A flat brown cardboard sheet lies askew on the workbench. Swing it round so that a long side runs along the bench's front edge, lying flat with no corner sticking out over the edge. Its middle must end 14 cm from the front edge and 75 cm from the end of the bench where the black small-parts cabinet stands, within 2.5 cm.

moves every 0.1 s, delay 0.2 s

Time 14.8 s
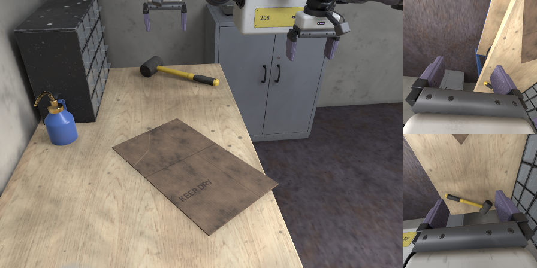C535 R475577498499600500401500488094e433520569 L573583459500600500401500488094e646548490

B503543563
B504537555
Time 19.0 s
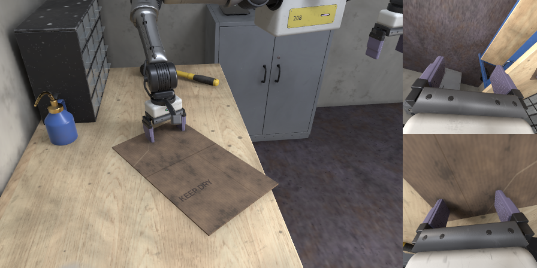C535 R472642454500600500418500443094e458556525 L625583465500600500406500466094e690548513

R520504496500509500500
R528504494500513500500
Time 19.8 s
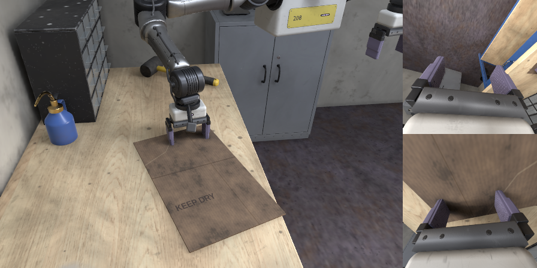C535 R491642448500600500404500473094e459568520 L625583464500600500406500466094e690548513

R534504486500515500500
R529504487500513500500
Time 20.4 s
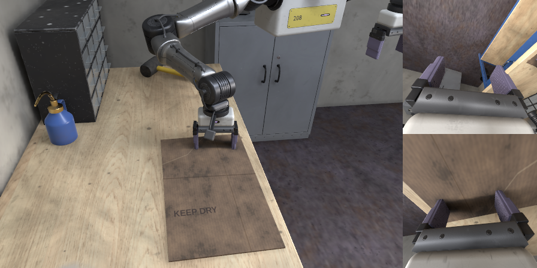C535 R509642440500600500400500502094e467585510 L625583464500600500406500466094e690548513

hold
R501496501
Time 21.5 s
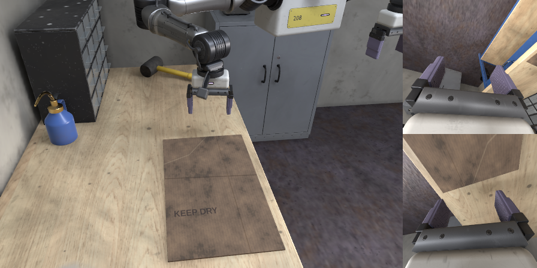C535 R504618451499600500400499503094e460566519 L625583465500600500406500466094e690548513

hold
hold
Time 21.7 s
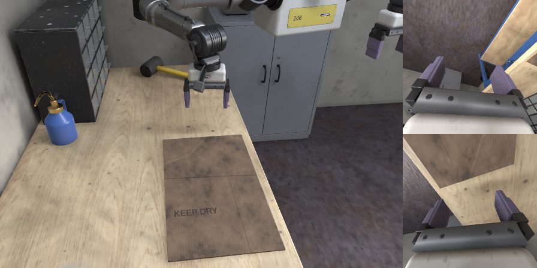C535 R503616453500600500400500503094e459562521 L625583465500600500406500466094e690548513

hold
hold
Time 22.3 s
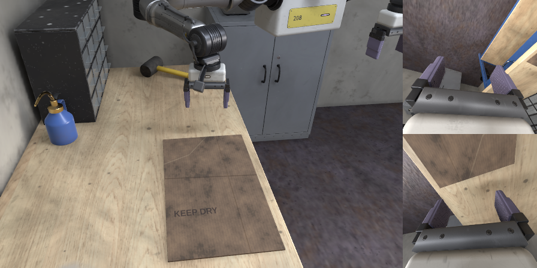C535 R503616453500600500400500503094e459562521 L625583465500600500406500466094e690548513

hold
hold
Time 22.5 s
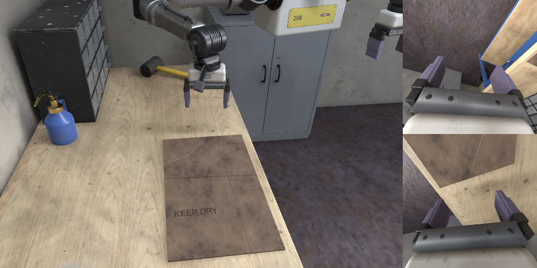C535 R503616453500600500400500503094e459562521 L625583465500600500406500466094e690548513

done
